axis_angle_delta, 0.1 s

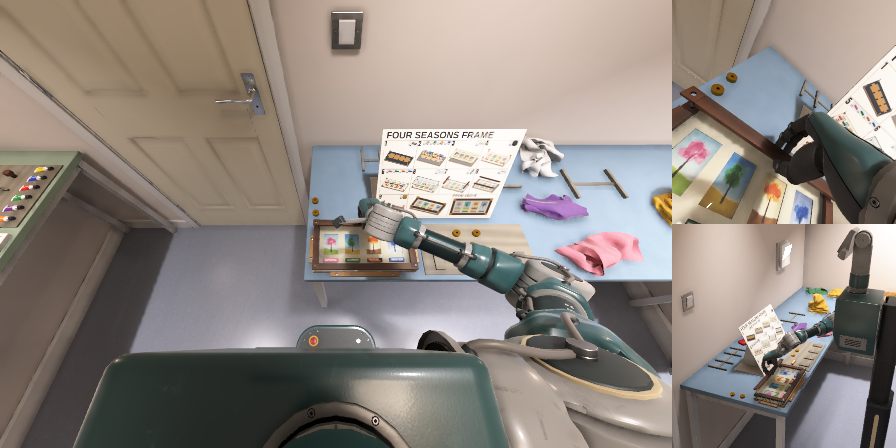R 465 -92 851, 1 0 -100, 100 3 1, 14, tips 15 33 124, 24 63 125, 5 62 125, -10 42 56, -22 41 51. Base. Head 0 62. Camera 117 -4 1494, 47 0 -88, 0 -100 0

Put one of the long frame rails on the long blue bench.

position: 0.0 0.1 0.6; gripper: 0.0; thumb: 0.3 2.4 -0.9; index: -0.2 -1.1 -0.3; middle: 0.0 -1.3 -0.5; ring: 0.0 0.2 -0.1; little: 0.0 0.0 0.0
